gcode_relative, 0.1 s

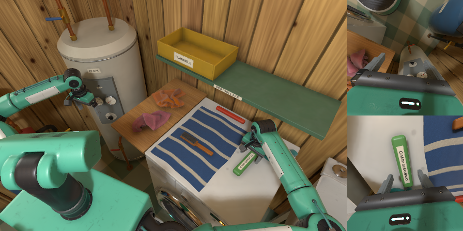R 584 -415 59, 0 0 -100, 40 92 0, 69. L 463 404 154, 0 0 -100, 0 100 0, 110. Base. Camera 11 -306 899, 59 29 -75, 41 -91 -3

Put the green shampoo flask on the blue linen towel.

T1 G91 G1 X-0.3 Y0.8 Z0.1
